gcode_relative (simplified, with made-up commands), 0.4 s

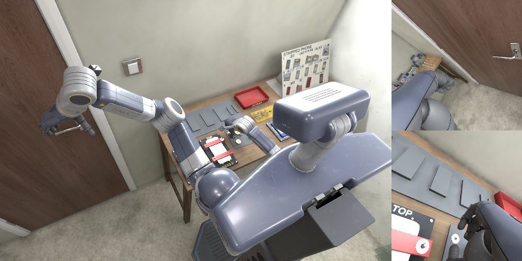R 485 -137 903, 0 0 -100, 97 -23 0, 16, tips 17 25 106, 17 69 107, 6 43 74, -9 40 65, -21 39 59. L 423 528 1367, 0 0 -100, -59 -80 0, 96, tips 15 12 123, 21 -106 124, 4 -106 125, -13 -107 122, -28 -104 102. Base. Camera -95 392 1919, 53 -29 -80, -44 -90 4

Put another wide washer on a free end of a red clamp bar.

T1 G91 G1 X9.9 Y-23.2 Z-15.1 A0.1 B0.0 C-9.8 S15.7
